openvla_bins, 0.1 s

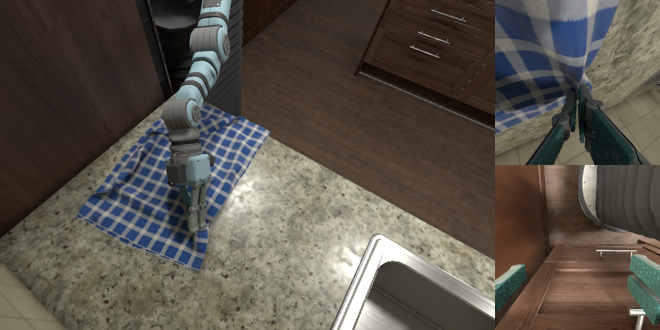R -571 -443 1191, -3 53 85, 82 49 -28, 120. L -115 125 596, 8 98 16, 88 1 -48, 2. Camera 1527, 3 -53 -85

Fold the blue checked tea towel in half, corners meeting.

128 128 128 128 128 128 255 130 130 129 126 128 128 55
